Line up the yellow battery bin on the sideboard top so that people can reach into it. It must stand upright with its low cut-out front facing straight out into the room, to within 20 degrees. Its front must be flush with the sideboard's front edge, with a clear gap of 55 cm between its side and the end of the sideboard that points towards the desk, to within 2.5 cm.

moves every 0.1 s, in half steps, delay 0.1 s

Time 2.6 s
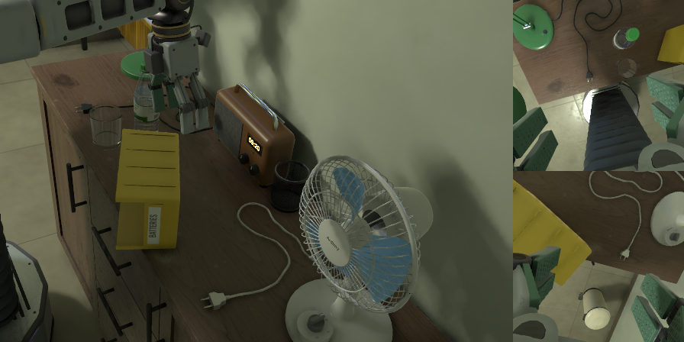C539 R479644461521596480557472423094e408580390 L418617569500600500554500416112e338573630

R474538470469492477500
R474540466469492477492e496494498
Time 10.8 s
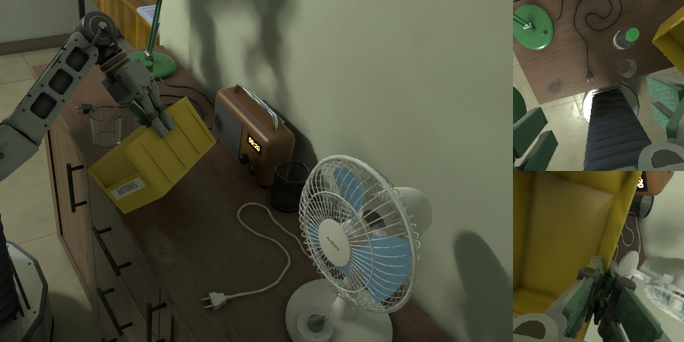C539 R469672495560574471566433466003e394664427 L418617569500600500554500416112e338573630

R510508507515522525500e521510554
R506508505515518520500e538484518
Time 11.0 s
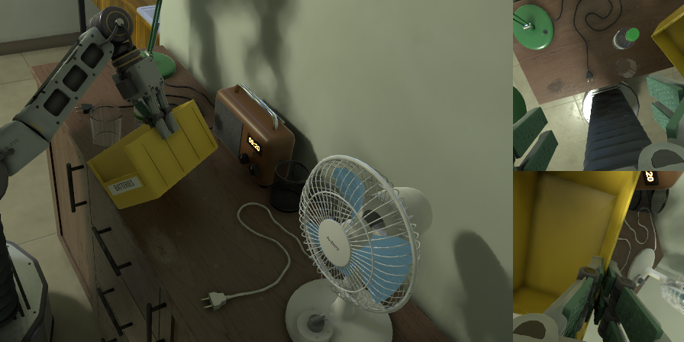C539 R470673496550582470569442457003e395665432 L418617569500600500554500416112e338573630

R505506504514514517500e561450478
R504504500512516517500e558446474
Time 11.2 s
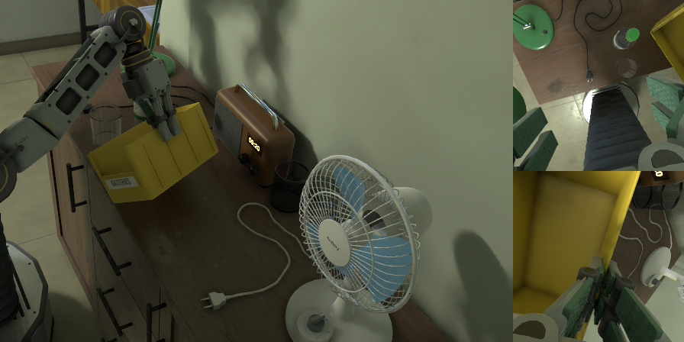C539 R471675497542586472571449451003e401660430 L418617570500600500554500416112e338573630

R503508497514518517500e536466493
R502514501519520522500e522484504
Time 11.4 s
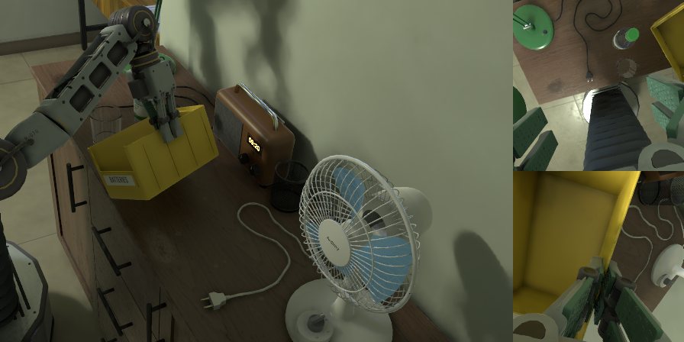C539 R472676496534590474570457444003e405657429 L418617569500600500554500416112e338573630

R501516503521522521500e515492507
R498520504521522521500e513490501
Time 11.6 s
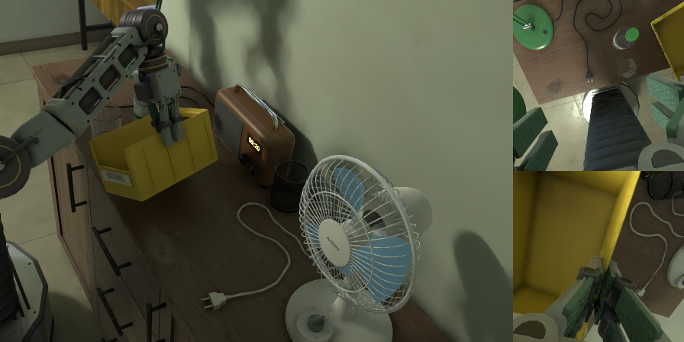C539 R472679497522595480568470433003e406656429 L418617569500600500554500416112e338573630

R497522503522522519500e511484490
R496524500524522520500e513480482
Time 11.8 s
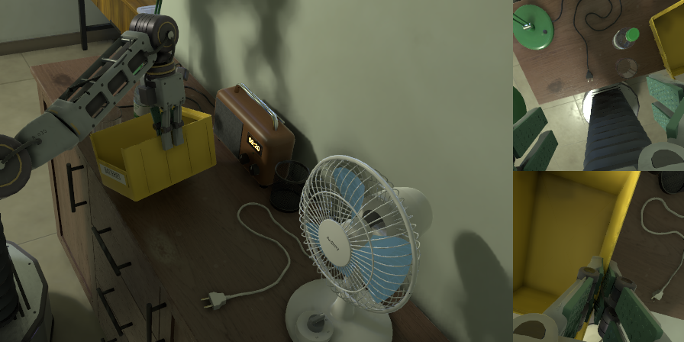C539 R472682497513598486564481425003e407654428 L418617569500600500554500416112e338573630

R493530501526522521500e506480477
R492534503525520518500e503482475
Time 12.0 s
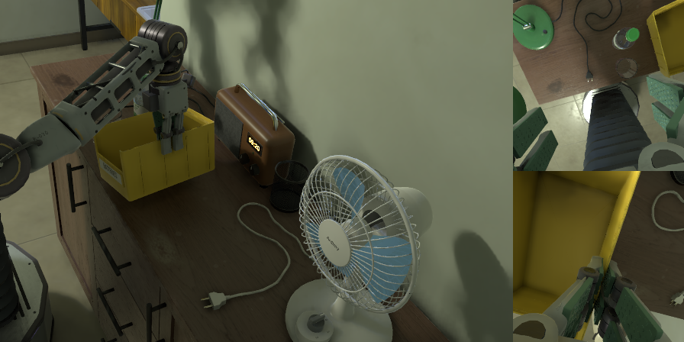C539 R472685497507599492560490421003e407653425 L418617569500600500554500416112e338573630

R493542501517514510500e497492483
R494552499509506504500e492506494
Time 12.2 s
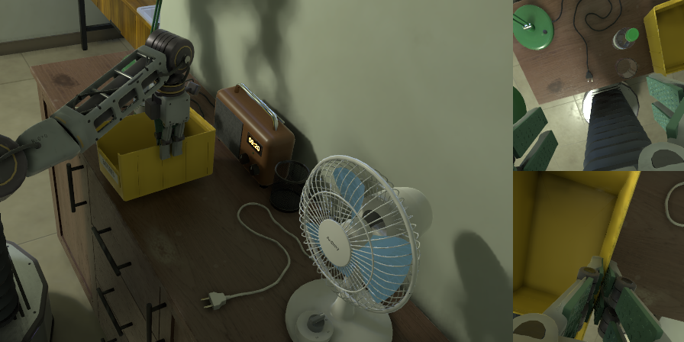C539 R472690497502600499555498417003e407651422 L418617569500600500554500416112e338573630

R493540501504502502500e494508504
R496520500
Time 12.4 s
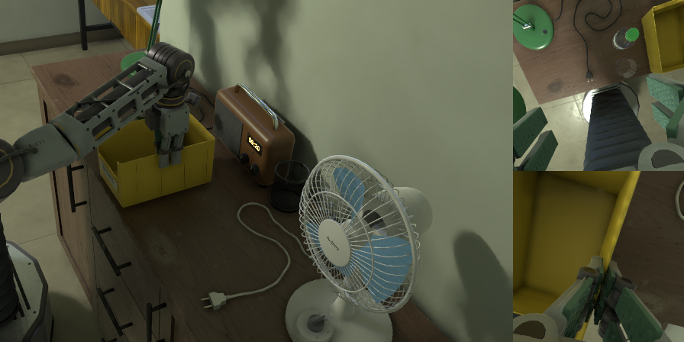C539 R472695498501600500554500416003e406652421 L418617569500600500554500416112e338573630

R496506500
hold
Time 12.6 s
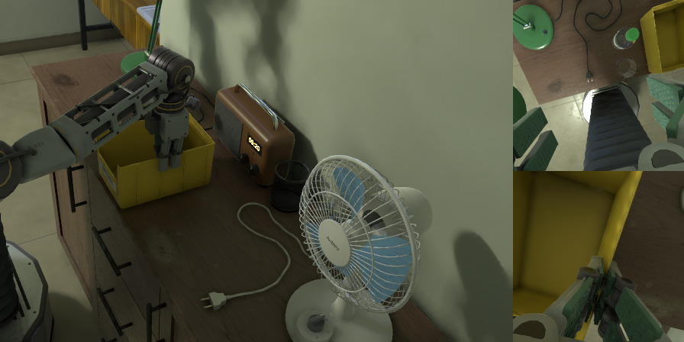C539 R471696498501600501554500416003e405652421 L418617569500600500554500416112e338573630

hold
R497502501497500501540
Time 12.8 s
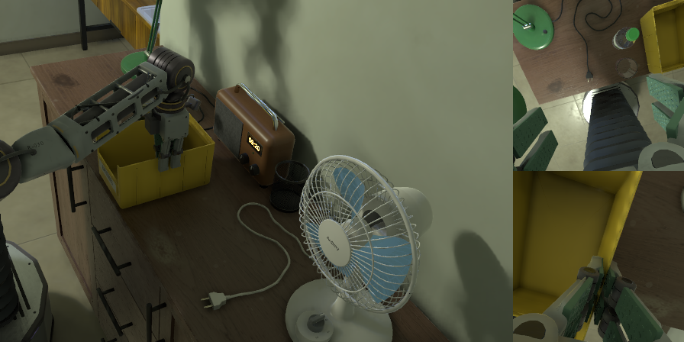C539 R471696498501600501554500416003e405652421 L418617569500600500554500416112e338573630

R497502501497500501540
R498502499498500499540
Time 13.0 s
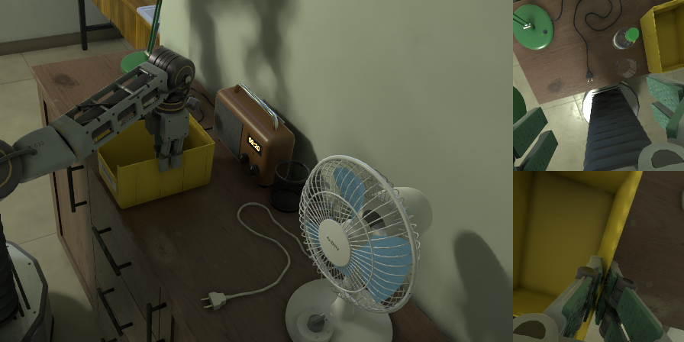C539 R471696498500600500554500416020e406653422 L418617569500600500554500416112e338573630

R496498498501500498527
hold
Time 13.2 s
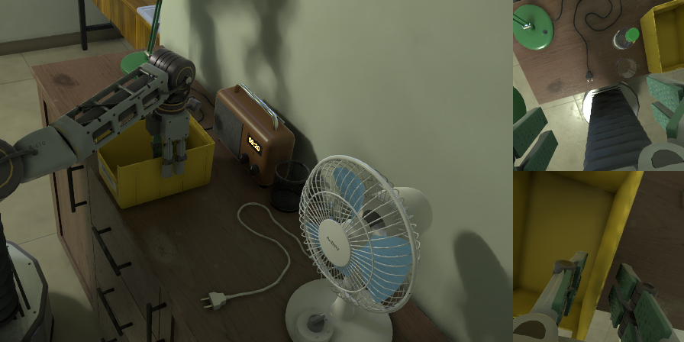C539 R471697498501600501554500416047e405653422 L418617569500600500554500416112e338573630

hold
R497492501
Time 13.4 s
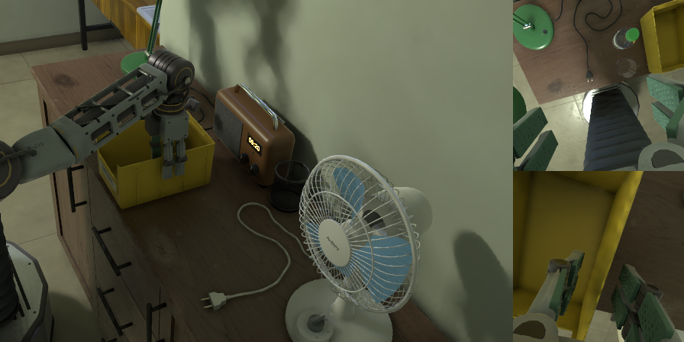C539 R471697497501600501554500416047e405653421 L418617569500600500554500416112e338573630

R497472501
R497448501500500500520
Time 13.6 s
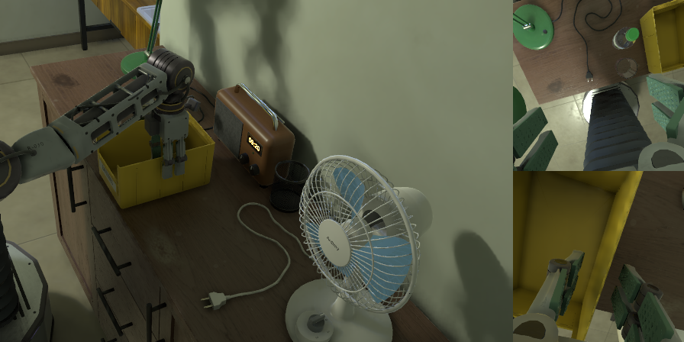C539 R471695498501600501554500416047e406652421 L418617569500600500554500416112e338573630

R499420502e529474500
R499402502500500500540e543448487
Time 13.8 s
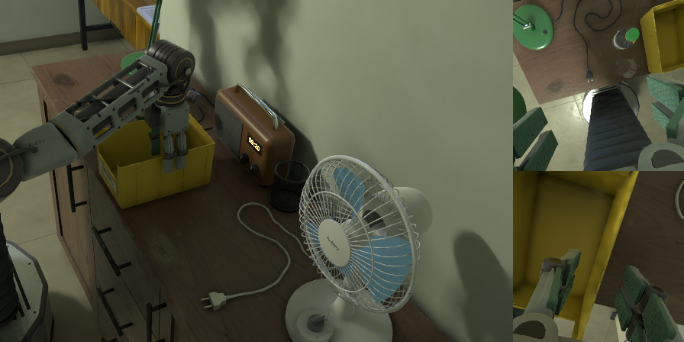C539 R471687498501600501554500416067e408650421 L418617569500600500554500416112e338573630

R498396499500500500540e552426478
R498406499499500502537e549420476
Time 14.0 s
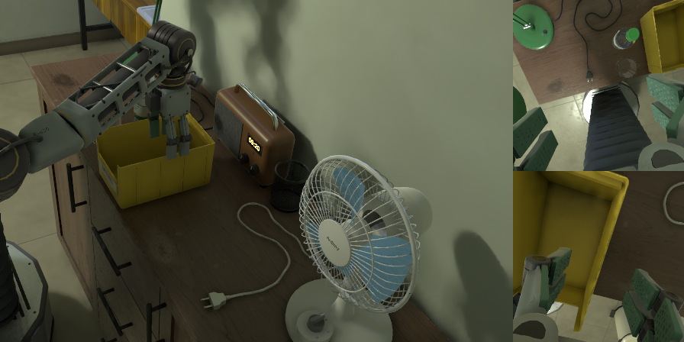C539 R471677498501600500555500416092e413642418 L418617569500600500554500416112e338573630

R498424499e539432483
R498448499e527450490
